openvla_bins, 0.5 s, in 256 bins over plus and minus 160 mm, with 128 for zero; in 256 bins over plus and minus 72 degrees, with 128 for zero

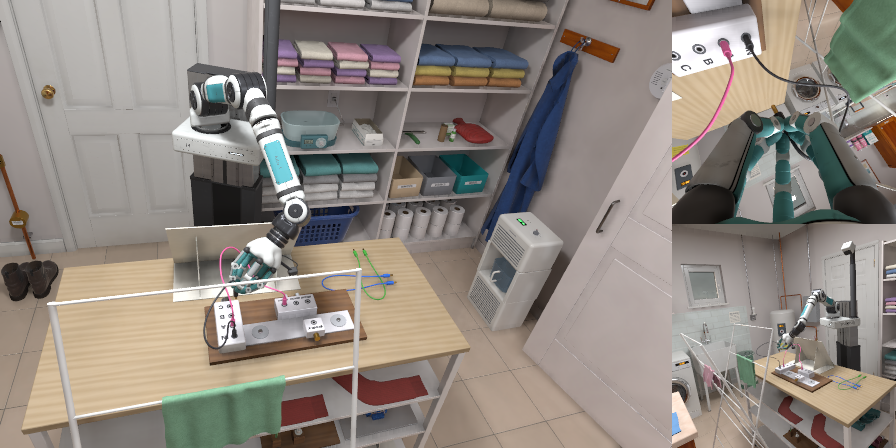R -260 168 1201, -61 78 -9, -34 -36 -87, 9, tips 0 -11 145, 10 -4 145, 9 9 146, -9 9 146, -10 -3 145. Base. Camera 1096, 12 -81 -57

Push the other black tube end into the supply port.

132 128 130 126 130 129 0 128 128 128 128 128 128 128 128 128 128 128 128 128 128 128 128 128 128
